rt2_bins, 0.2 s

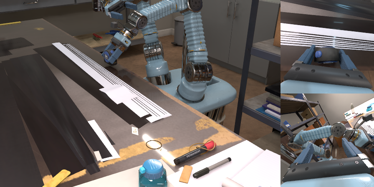R 320 -61 213, -25 97 -7, 92 22 -31, 94. L 505 59 43, 70 -8 -71, -12 -99 -1, 77. Camera 1118 1307 528, -48 -76 -44, -84 54 -2

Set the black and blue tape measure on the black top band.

0 128 128 128 128 128 128 0 143 128 152 127 130 129 73
